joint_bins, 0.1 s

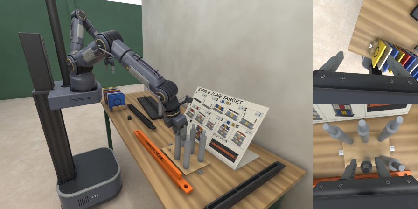R joints 67 55 6 51 6 48 -71, 384 -730 134, 34 0 -94, 0 -100 0, 46. L joints 5 12 -22 119 -20 43 5, 341 359 273, 0 0 -100, 29 -96 0, 110. Torso joints 586. Base. Camera 10 -1196 502, 45 82 -35, 88 -48 0

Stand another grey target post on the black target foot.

128 131 128 126 128 127 128 42 128 128 128 128 128 128 128 255 128 128 128 128
